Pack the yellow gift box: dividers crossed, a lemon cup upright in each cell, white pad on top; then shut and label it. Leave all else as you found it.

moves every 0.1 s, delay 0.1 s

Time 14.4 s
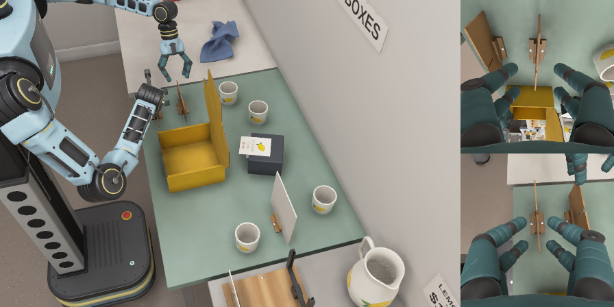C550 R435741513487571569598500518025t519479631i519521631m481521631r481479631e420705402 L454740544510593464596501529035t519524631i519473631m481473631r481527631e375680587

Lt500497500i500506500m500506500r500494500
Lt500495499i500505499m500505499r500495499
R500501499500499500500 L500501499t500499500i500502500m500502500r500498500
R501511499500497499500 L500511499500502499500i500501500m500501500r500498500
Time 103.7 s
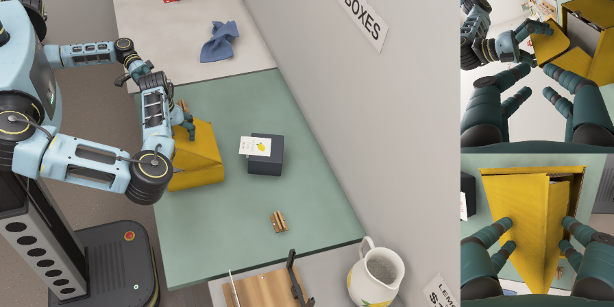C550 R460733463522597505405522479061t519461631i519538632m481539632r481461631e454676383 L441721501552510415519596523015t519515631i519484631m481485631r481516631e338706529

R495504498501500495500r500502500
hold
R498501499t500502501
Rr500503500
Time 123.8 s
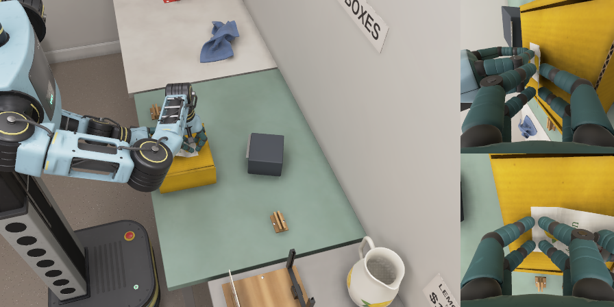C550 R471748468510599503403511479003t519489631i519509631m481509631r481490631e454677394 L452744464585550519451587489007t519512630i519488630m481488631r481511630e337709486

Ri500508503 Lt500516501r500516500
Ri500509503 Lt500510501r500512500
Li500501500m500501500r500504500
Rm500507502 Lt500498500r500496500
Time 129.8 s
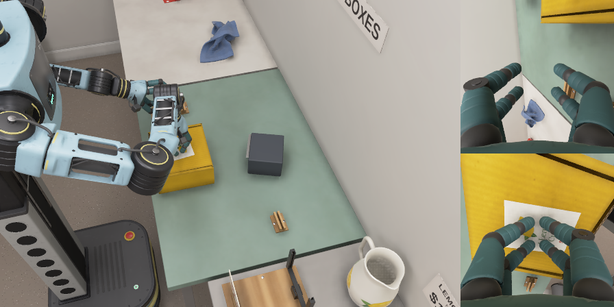C550 R458748466502600501412502452004t518490631i519511631m481511632r481490631e454677391 L448735507585550518451587489040t518528631i519472631m481472631r481528631e329704520

R498506499t500499500
Rr500500499
hold
hold
R498498499i500501500m500501500
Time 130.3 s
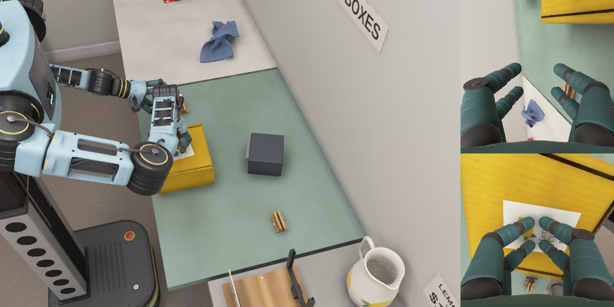C550 R458748466502600500412502452004t518489631i519510631m481510631r481490631e454677391 L448735507585550518451587489040t518528631i519472631m481472631r481528631e329704520

R496492498
R490491496
R483494493500501500500r500500501
R480501493t500501500
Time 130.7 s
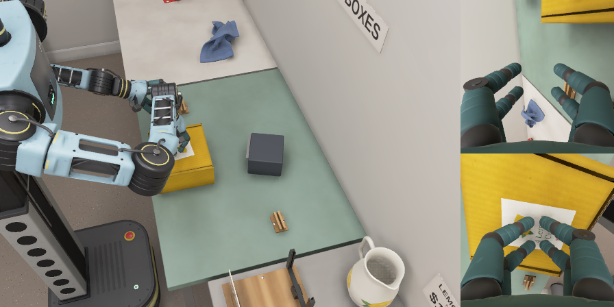C550 R454746465502600500412502453006t518489631i519511631m481511631r481489631e454677389 L448735507585550518451587489040t518528631i519472631m481472631r481528631e329704520

R483506494
R490509496
R496510498
R499507499
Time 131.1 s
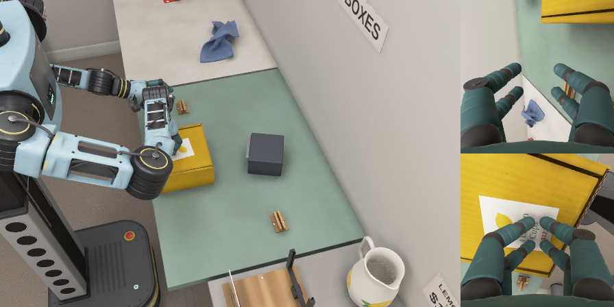C550 R451749464502600501412502453004t518490631i519511631m481511631r481490631e454678389 L448735507585550518451587489040t518528631i519472631m481472631r481528631e329704520

Rt500499500m500499500
Rr500499500
hold
hold
R499493498t500492500i500507500m500506500r500493500
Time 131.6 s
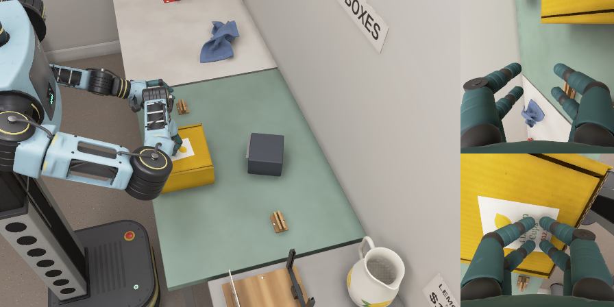C550 R451749464502600501412502453004t518490631i519510631m481511631r481490631e454678389 L448735507585550518451587489040t518528631i519472631m481472631r481528631e329704520

R500483496t500479500i500520500m500520500r500479500
R505475487501500498500t500479500r500479500
R509475475501500496500t500489500i500512500m500513500r500487500
R515482458501500493500t500498500m500504500r500496500
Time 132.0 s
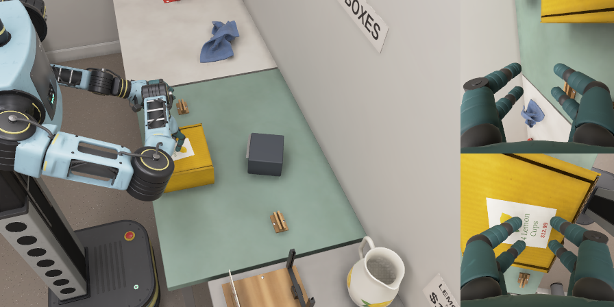C550 R453741458505600501412505453042t518470631i519528631m481528631r481471631e455675384 L448735507585550518451587489040t518528631i519472631m481472631r481528631e329704520

R519488447502500491500t500502500r500501500
R522492441502500490500
R523493440502500490500
R522493443502500491500
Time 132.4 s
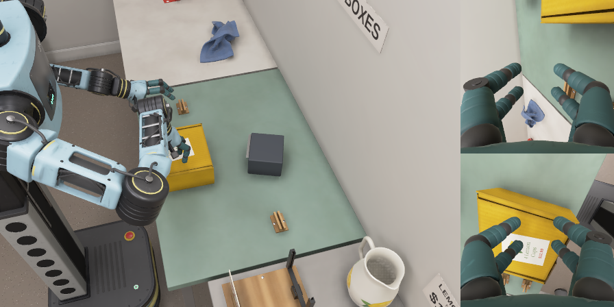C550 R460738441515599504413516453040t518472631i519528631m481528631r481472631e453670363 L448735507585550518451587489040t518528631i519472631m481472631r481528631e329704521

R519494448501500492500
R514495459501500493500
R510497472500500495500
R505498485
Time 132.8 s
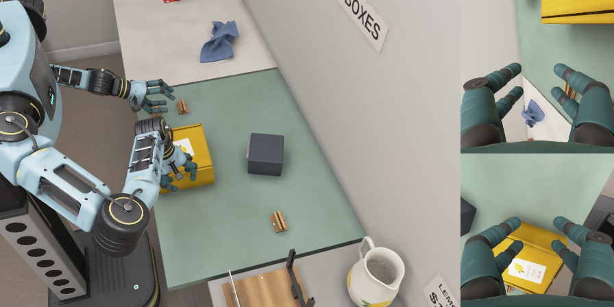C550 R465737425524597506415524454040t518472631i519528631m481528631r481472631e446665348 L448735507585550518451587489040t518528631i519472631m481472631r481528631e329704521

R502499494
hold
hold
hold
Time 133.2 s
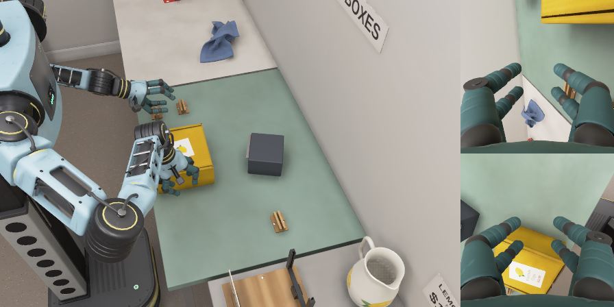C550 R466736423525597505415524454040t518472631i519528631m481528631r481472631e445665347 L448735507585550518451587489040t518528631i519472631m481472631r481528631e329704520

hold
hold
hold
hold
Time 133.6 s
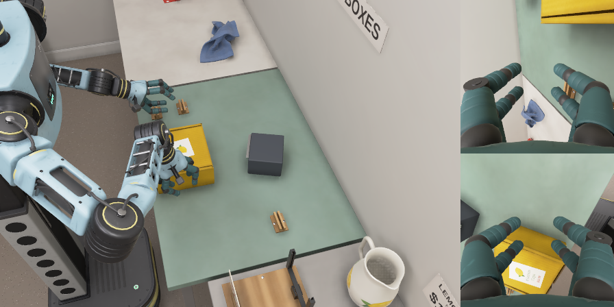C550 R466736423525597505415524454040t518472631i519528631m481528631r481472631e445665347 L448735507585550518451587489040t518528631i519472631m481472631r481528631e329704520

hold
hold
hold
hold
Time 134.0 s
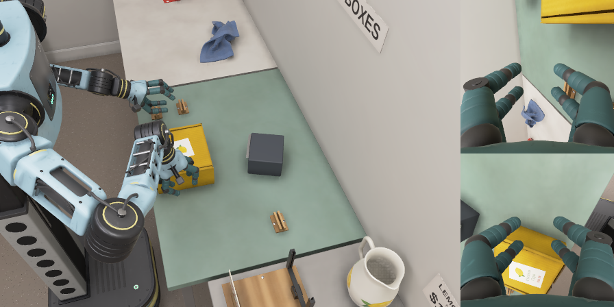C550 R466736423525597505415524454040t518472631i519528631m481528631r481472631e445665347 L448735507585550518451587489040t518528631i519472631m481472631r481528631e329704520

done
